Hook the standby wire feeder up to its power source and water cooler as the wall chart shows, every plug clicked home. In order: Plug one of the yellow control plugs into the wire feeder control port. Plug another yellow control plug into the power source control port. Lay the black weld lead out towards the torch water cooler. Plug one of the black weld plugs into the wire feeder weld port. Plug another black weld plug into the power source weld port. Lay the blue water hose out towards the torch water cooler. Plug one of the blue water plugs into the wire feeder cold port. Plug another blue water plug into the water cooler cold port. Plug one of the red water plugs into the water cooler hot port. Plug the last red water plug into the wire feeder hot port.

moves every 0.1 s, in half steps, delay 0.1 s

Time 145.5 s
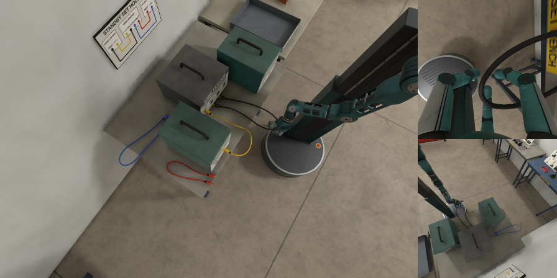C573 R598833368471595511486485598037t500474653i523513652m475514652e667744356

R515498491500514500500m501499500
R512498492500514500500
R512498492500512500500
R509498493499510502500
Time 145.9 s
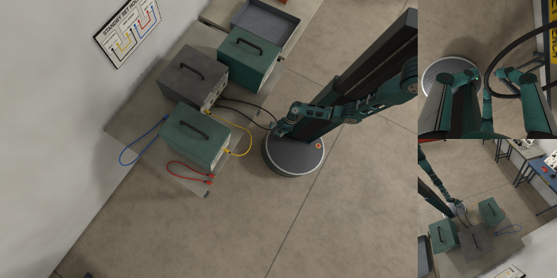C573 R601832366472595513495485599038t500473652i524514652m476514652e671744354

R507498494500506500500
hold
hold
hold
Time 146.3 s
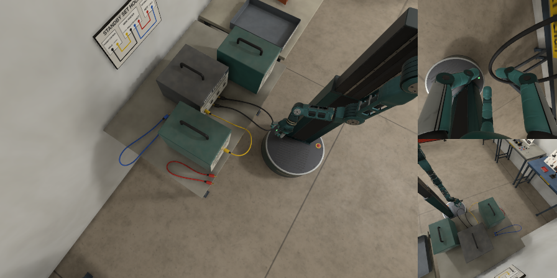C573 R602832365473595515499485599038t500473652i524514652m476514652e672744353

hold
hold
hold
hold
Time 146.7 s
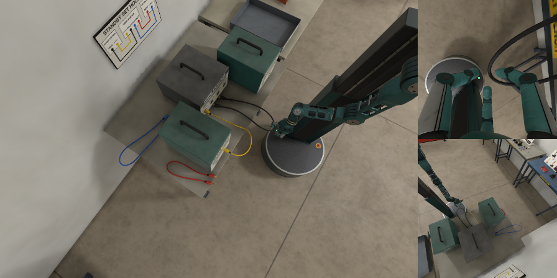C573 R602832365473595514498485599038t500473652i524514652m476514652e672744354

hold
hold
R500472500
R500442500499500502500
R499416497500492506500
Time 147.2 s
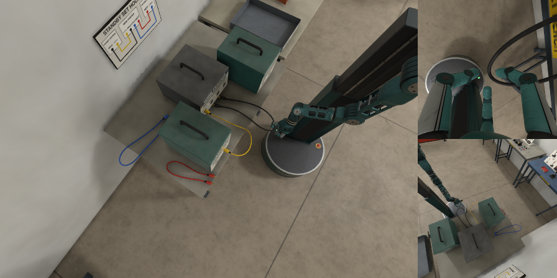C573 R602828365472595514498485599038t500473652i524514652m476514652e675744353

R496406494500484511500
R482402486500478515500
R466406477501476518500
R449416466501474518500
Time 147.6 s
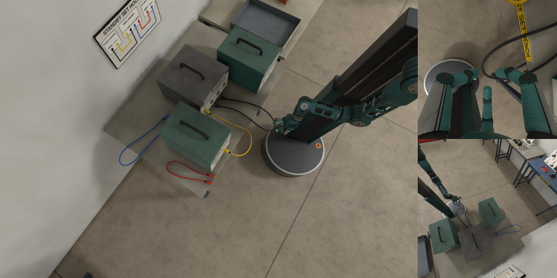C573 R599809363463592511488484598038t500473652i524514652m476514652e679744351

R440424458499474517500
R433432453499474517500
R431436452499474517500
R430440449499474519500
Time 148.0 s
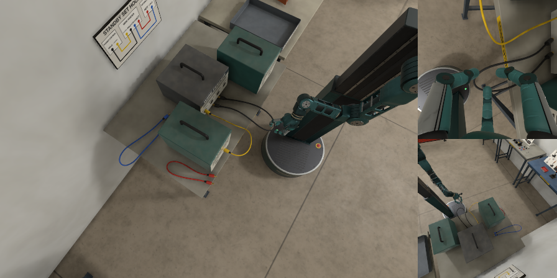C573 R586793354450587503473481594038t500473652i524514652m476514652e673744353

R428442449499474519500
R428444449499474517500
R426444450499474517500
R428444450499474517500
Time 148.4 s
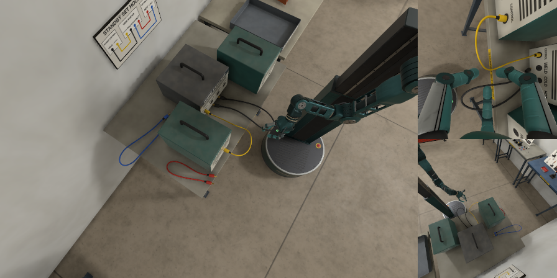C573 R571781343440580493458477588038t500473652i524514652m476514652e661743354

R429446451499476517500
R433450453499478517500
R442456458500480515500
R465472475500488511500
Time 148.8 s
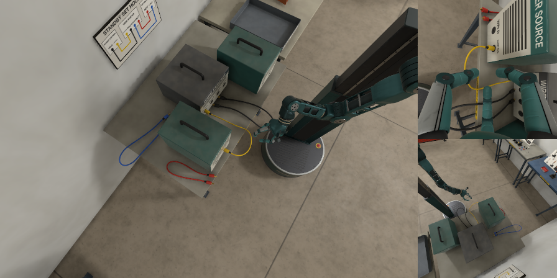C573 R556770333433572482447471580038t500473652i524514652m476514652e648740354

hold
R500500500
hold
B500500499
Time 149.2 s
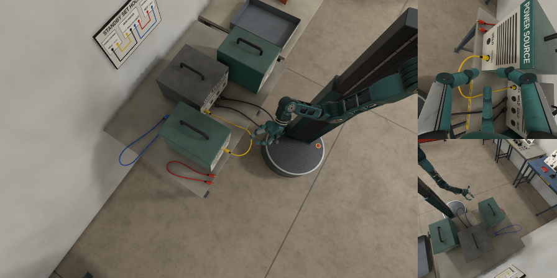C573 R553768331432570480446470578038t500473652i524514652m476514652e647740354

B503500494
B507500483
B512500469
R498500499 B517499455
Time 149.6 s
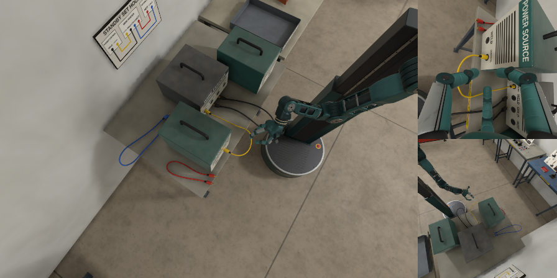C573 R552768333431570481448470580038t500473652i524514652m476514652e645740353

B522499444
B525499436
R497502501 B528498429
B530498423
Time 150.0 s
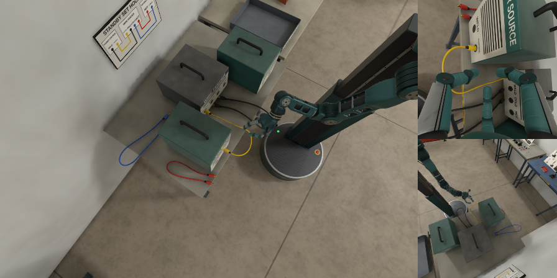C573 R543768347429570493462470587038t500473652i524514652m476514652e638740351

B532498420
B532498420
B532498420
R500500500 B530498424
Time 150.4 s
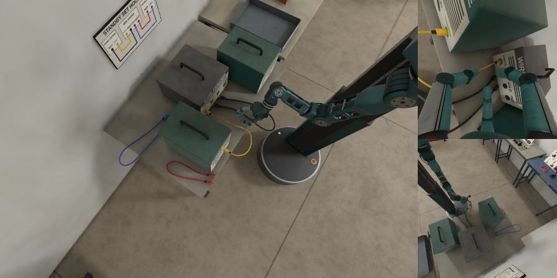C573 R535768368429570510483470594038t500473652i524514652m476514652e628740351

B528498430
B525498437
B521499448
B516499459
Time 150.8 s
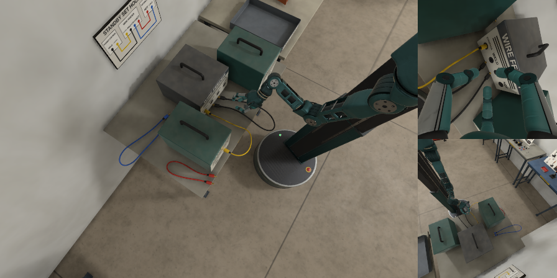C573 R531768387432570523501470595038t500473652i524514652m476514652e620740352

R501500498 B511499472
B506499484
R502498496
R503498499
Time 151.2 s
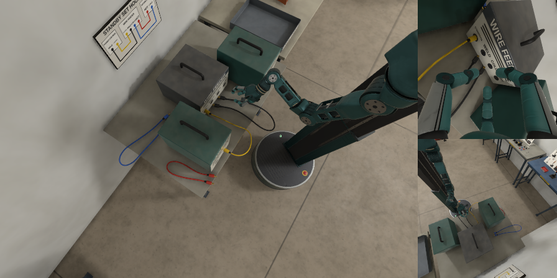C573 R531768394434570528508470595038t500473652i524514652m476514652e618740352

hold
hold
hold
B500500500
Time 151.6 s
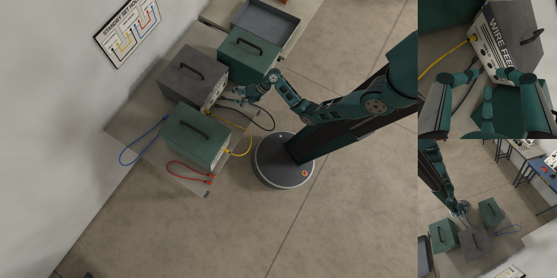C573 R531768394434570528508470595038t500473652i524514652m476514652e618740352

R500508500e500508500
R500520500e500522500
R500536500e500536500
R500548500e501544498
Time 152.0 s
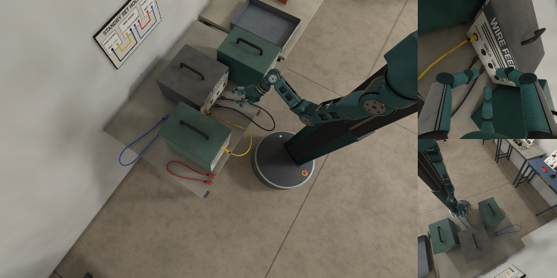C573 R531771394434570528508470595038t500473652i524514652m476514652e618744352

R500554500e503546499
R500554500e503546499
R500546500e500544500
R501544498e500544500
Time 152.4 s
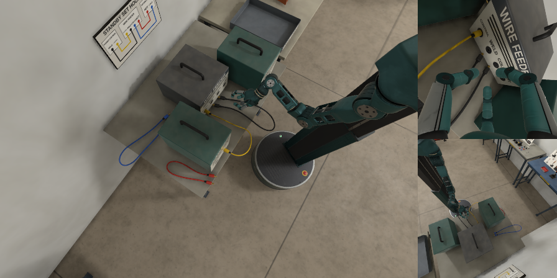C573 R531782394434570528508470595038t500473652i524514652m476514652e618753352

R501540498e500544500
R500542500e500544500
R500542500e500544500
R500544500e500544500
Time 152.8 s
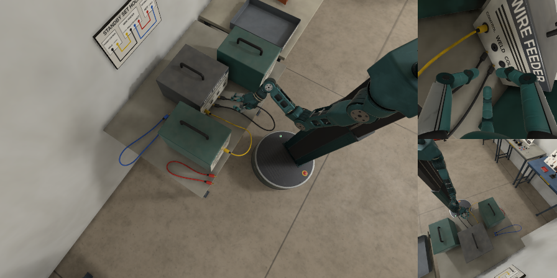C573 R531791394434570528508470595038t500473652i524514652m476514652e618762352

R500538500e499544502
R500528500e497540503
hold
hold
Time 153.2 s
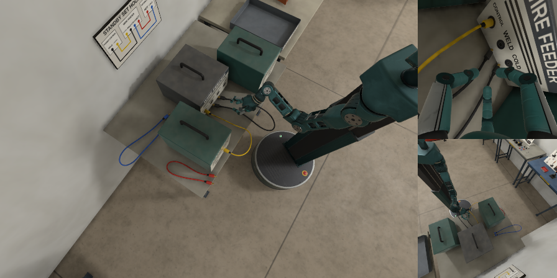C573 R531798394434570528508470595038t500473652i524514652m476514652e618770352

hold
hold
hold
R480510502503494503500
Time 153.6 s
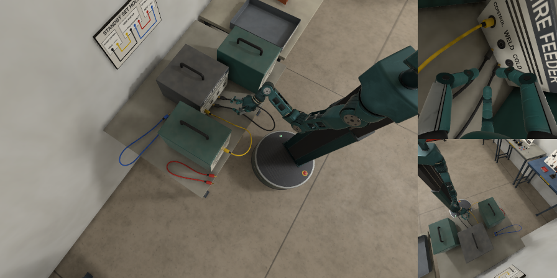C573 R531798394434570528508470595038t500473652i524514652m476514652e618770352

R459518505506488507500
R440524508507482509500
R434528507509478510500
R434532507511478511500
